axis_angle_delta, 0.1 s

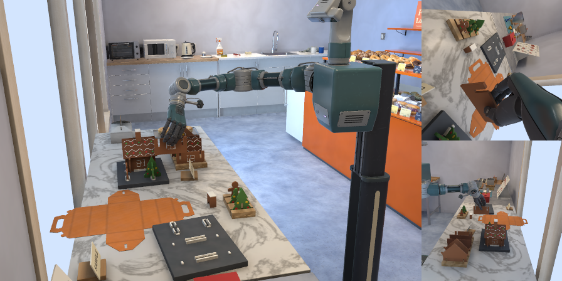R 642 -119 182, 43 10 -89, -30 95 -3, 1, tips 15 37 124, 21 54 125, 4 52 125, -13 50 122, -28 51 110. Base. Camera 609 1352 630, -8 -95 -29, -100 9 -2

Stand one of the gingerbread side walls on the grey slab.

position: -0.1 0.0 0.0; gripper: 0.0; thumb: -0.1 1.2 -0.4; index: -0.1 -0.9 -0.4; middle: 0.0 -0.2 -0.1; ring: 0.0 -0.2 -0.1; little: 0.0 0.1 0.0
base: 1.2 5.8 2.3
